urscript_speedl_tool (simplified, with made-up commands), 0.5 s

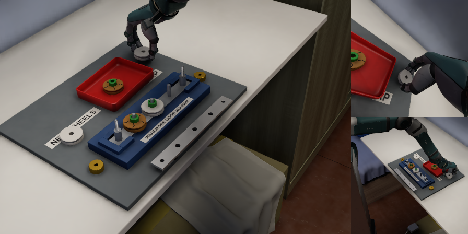R -95 597 945, -2 100 3, -68 -4 73, 39, tips 15 21 124, 24 75 125, 7 75 125. Base. Camera 639, -2 65 76, 100 3 0

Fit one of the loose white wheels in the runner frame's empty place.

speedl(in_tool([0.057, -0.136, -0.097, 0.01, 0.00, -0.10]), a=5)
rq_move(190)
set_thumb([0.000, 0.000, 0.000])
set_index([0.000, 0.000, 0.000])
set_middle([0.000, 0.000, 0.000])
set_base([0.000, 0.000, 0.000])
